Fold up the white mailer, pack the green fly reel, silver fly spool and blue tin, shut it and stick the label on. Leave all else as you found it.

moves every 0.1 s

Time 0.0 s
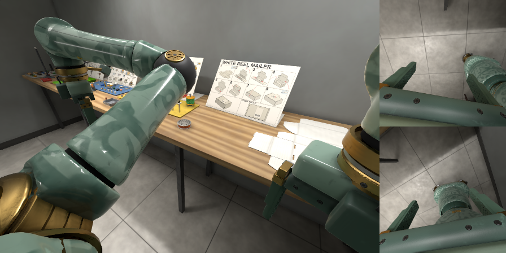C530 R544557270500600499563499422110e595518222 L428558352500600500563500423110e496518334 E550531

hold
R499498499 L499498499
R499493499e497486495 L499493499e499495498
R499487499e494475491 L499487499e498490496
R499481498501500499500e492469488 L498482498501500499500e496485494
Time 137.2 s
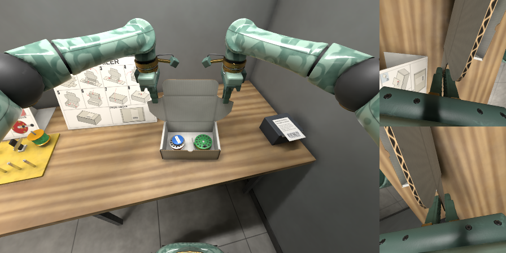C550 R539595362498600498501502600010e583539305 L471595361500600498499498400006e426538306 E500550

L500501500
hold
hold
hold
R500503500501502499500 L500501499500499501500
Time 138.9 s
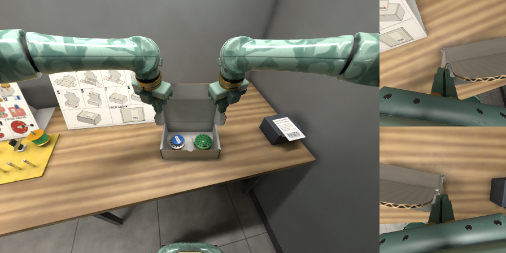C550 R534596350500598518594493534002e593529302 L476597349500598517593507464002e416527303 E500550

R492510486512528507500 L508509486512473493500
R493511485514523507500 L506511485515478493500
R495514484517515506500 L504514484517485494500
R496516484519509504500 L503516483518491496500
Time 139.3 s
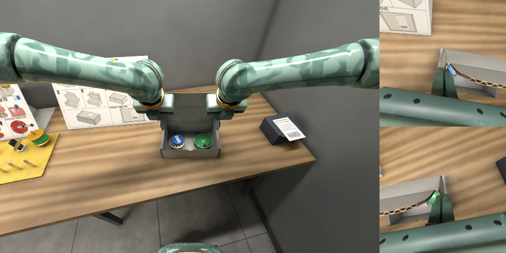C550 R532600344501591540600498501002e596527300 L479600343500592540600502496002e414524301 E500550

R497518484519504503500 L501518484519496497500
R498519485519502502500 L500519485519499498500
R499519486518500501500 L500521486519500499500
R499520488518500500500e496537503 L500521487519500500500e506539505
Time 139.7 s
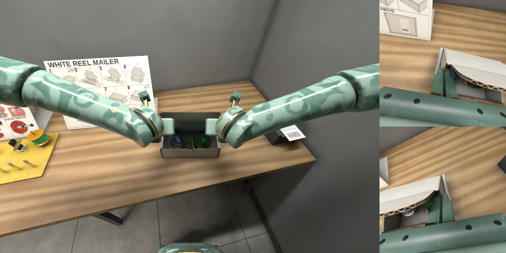C550 R531606338501577564600501497002e595535301 L479606338501578563600499500002e415531302 E500550

R498520489519500500500e498552499 L501522489520500500500e502554501
R498520491519500501500e501560493 L501523491520500499500e499563495
R498519493519500501500e501558488 L501522493519500499500e498561489
R498517494517500501500e499549486 L500520494517500500500e499552487
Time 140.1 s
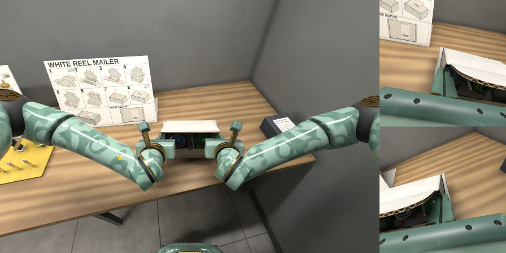C550 R531614334501555584600501498002e595558299 L479614333501554584600498500002e415555301 E500550

R498511496510500500500e498529491 L500513496510500500500e500531491
Le500511497
hold
hold
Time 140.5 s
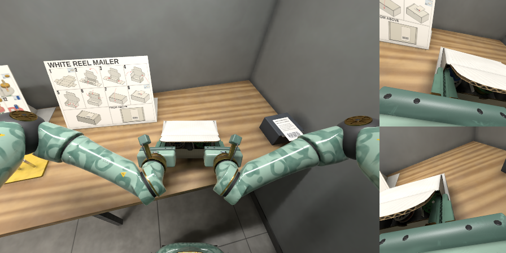C550 R531618333501543590600502498002e595566296 L479618333500543590600498500002e415563299 E500550

hold
R499500499
R499500499499500500540 L501502499499501500540
R499500500499500500540 L501502499499501500540
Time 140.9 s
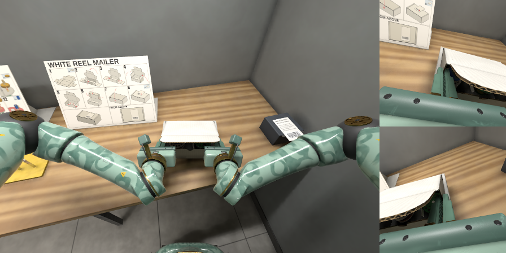C550 R531618333501543590600502498004e595566296 L479618332501543590600498500002e415564299 E500550

R499500500499500500540 L500500500499500500540
R500500500499500500540 L500499500499500501540
R500500499500500500540 L500499500500500501540
R500499500500500499521 L500500500500500500516
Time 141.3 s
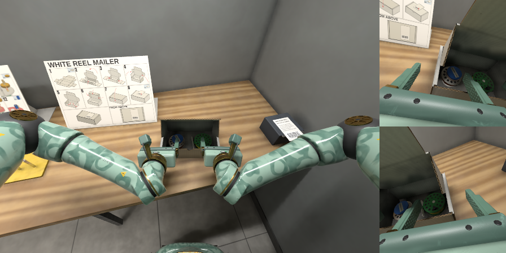C550 R531618333501544590600502498096e595566296 L479618332501544590600499500093e416563299 E500550

hold
hold
hold
L500499499
R501499498499499499500 L497499499498501501500
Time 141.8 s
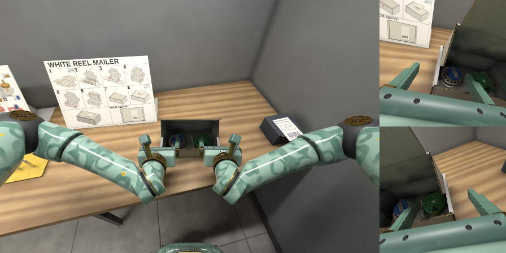C550 R531618333501544590600501498104e595566296 L479618332501544590600498500097e415563299 E500550

R506491494494493489500e512488499 L481498498489505508500e475482494
R511483490489486478500e517471501 L465496497481511514500e455467486
R512478489487481473500e516456505 L467494500479518515500e453453484
R511477491488479472500e512449505 L477496505480524513500e464450485
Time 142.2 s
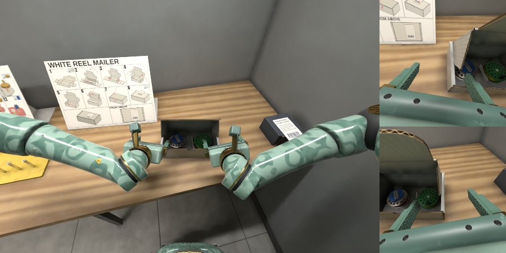C550 R534612330498555583596478517104e600555297 L469617332505563578598513484097e402551295 E500550

R511477495489478473500 L491499511483528509500e472462484
R509476499491476474500 L500500514486531506500e479475485
R506475502494474475500 L504501514488532505500e488480491
R504475505495473477500 L504501514489532504500e498479498
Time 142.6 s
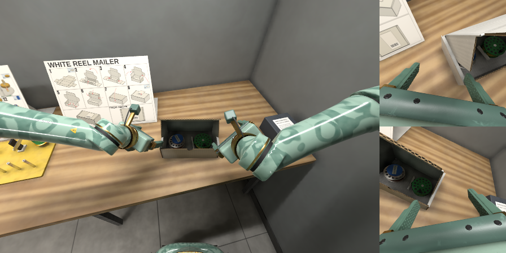C550 R538602329494567574570450551104e605534296 L467618337525579556580515442097e393538289 E500550

R504478506496476480500 L505500513490528503500e507476505
R503481505497479483500 L504499511491525502500
R502483505497480485500 L502499510493522503500e520475512
R501483505497480485500 L501499512494521503500e514492509
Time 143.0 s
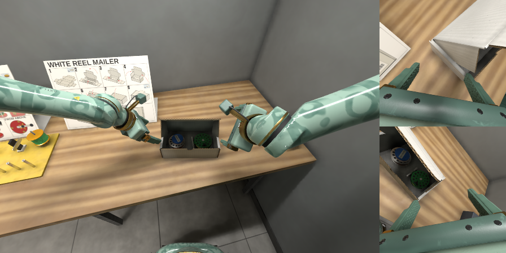C550 R539594331488573567536440571104e608520291 L468618342538586533553508416097e398528292 E500550

R501483504498480484500 L502500510493522503500e504515505
R496484504498482486500e500486495 L502501509491523503500e505526507
R480488503498487490500e486495507 L500501510490527504500
R464494502499492494500 L503501512489530504500
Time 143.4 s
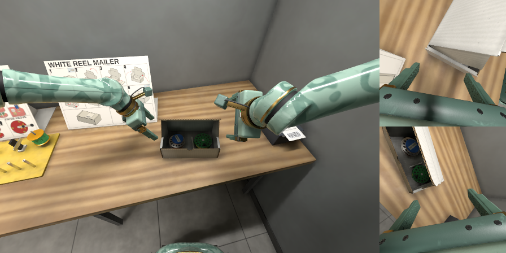C550 R537588333486577562507438578104e607513290 L468618346541590512527500404097e402536296 E500550

R455499501 L511502513489530504500
R458500501500499499500 L516503513491525503500
R475499499 L512502507495514502500
R492499499 L504500502498505501500
